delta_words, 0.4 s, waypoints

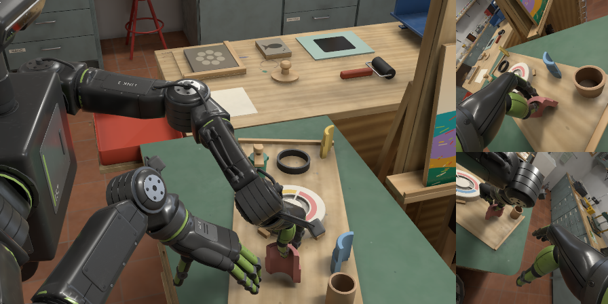R -24 672 588, 0 100 0, 100 0 7, 96, tips 15 -12 123, 21 106 124, 4 106 125, -13 107 122, -28 104 102. L 116 796 771, 0 100 0, -54 0 -84, 5, tips 15 -36 124, 24 -55 125, 6 -55 125, -10 -40 62, -21 -39 56. Base. Camera 884, 0 58 81, 100 0 0

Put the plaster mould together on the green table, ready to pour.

R right 0 tipaway 0 L up 24 away 1 close 5t502480493i497512495m500511495r500500496l500500497 B500500500
